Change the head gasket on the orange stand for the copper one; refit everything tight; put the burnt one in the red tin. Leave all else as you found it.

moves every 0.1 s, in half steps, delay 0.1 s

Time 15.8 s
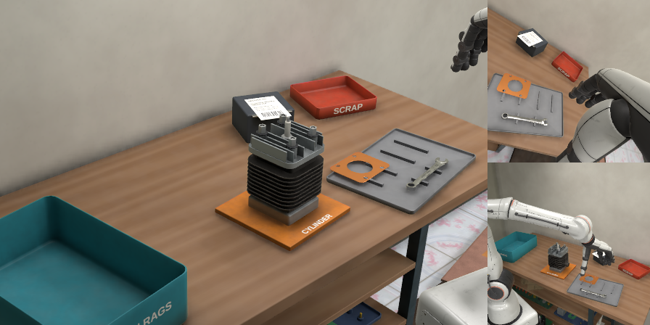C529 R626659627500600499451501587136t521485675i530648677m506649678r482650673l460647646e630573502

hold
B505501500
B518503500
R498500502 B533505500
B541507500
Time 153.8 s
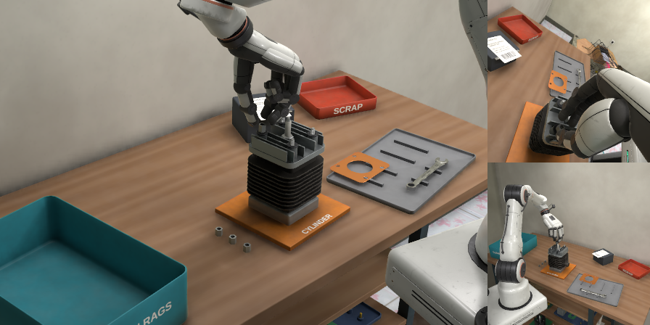C529 R513669599499600501590501544014t521549676i533584678m509584678r486557593l469556584e578574542

R503502504496610499500
R503504504496608501500
R505502503496610501500
R505500503496602501500
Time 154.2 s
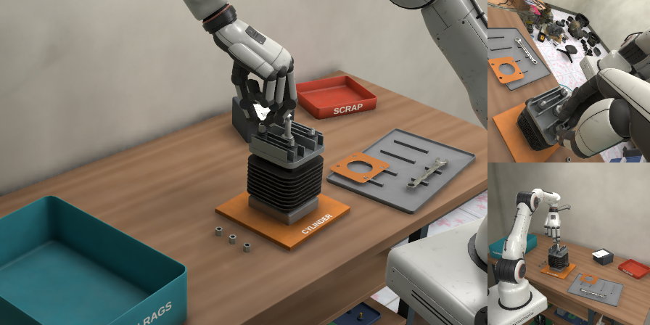C529 R513669600499600501594501465014t521549676i533584678m509584678r486557594l470556585e568585555

R504500501496592501500t500501500i500499500m500499500
R504510499498564502500t500504500i500496500m500496500
R504520499498534502500
R504518499498514502500t500504500i500495500m500495500
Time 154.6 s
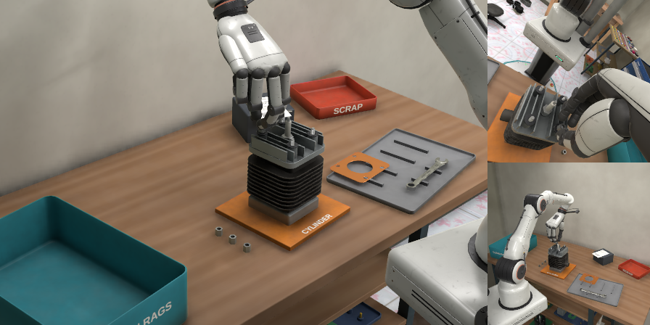C529 R513671600501600500552500414010t521551676i534582678m509582678r486557594l470556585e571587564

Rt500504500i500495500m500495500
Rt500504500i500495500m500495500
Rt500499500i500499500m500495500
R502498500t500503499i500499499m500499499
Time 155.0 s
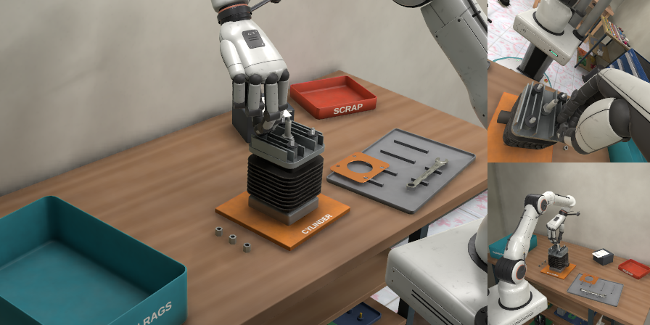C529 R513673600500600499549500413003t521553677i534578679m509578679r486557594l470556585e572587564

R502498500500482500500t500508498i499497499m500498498r500500497l501500498
R502498500500458500500t501511496i499495498m500497497r500500496l501501496
R502498498502432502500t501509498r500500496
R501498496502410500500t501509497m500495498r499500496l501501496
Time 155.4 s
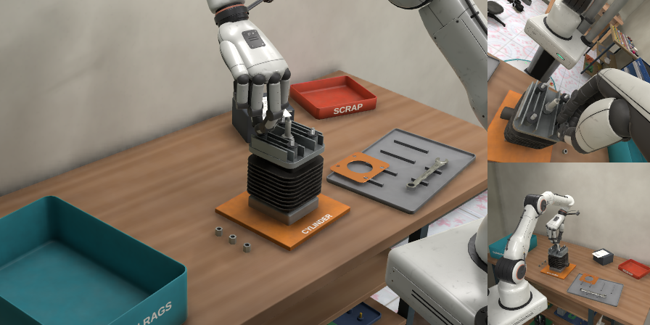C529 R513673600499600499561500421002t521554677i534578678m509578678r486557592l470556583e570588563

R501498496502398500500t501509497i499495498m500495498r499500496l501501497
R501498496502396498500t501511497r500500496l500501497
R503498495504394497500r500501496l500501497
R501498496504394499500r500501496l500501497
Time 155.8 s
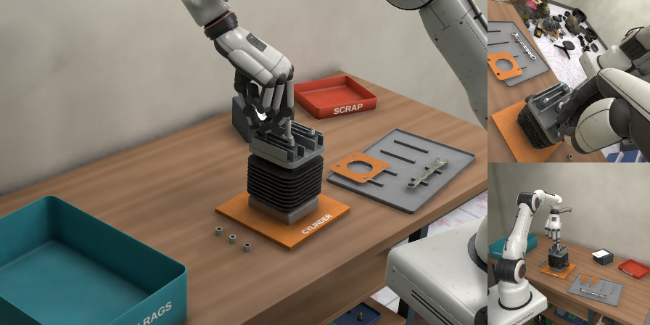C529 R513673600499600499598501481001t522554676i534577678m509577678r486557587l470557578e569584553

R503496495504394499500r500501496l500501497
R504496497504396499500
R504496497502396502500r500501497l500501497
R504496497502396502500
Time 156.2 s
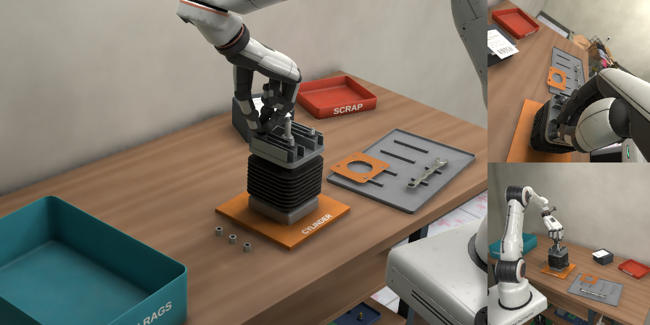C529 R513673599500600499575501566001t522555677i534577678m509577677r486558582l469559574e584570539

R504496497502398502500r499502498
R504496499503400504500
R504496499503402504500
R504496499503402504500r500502499
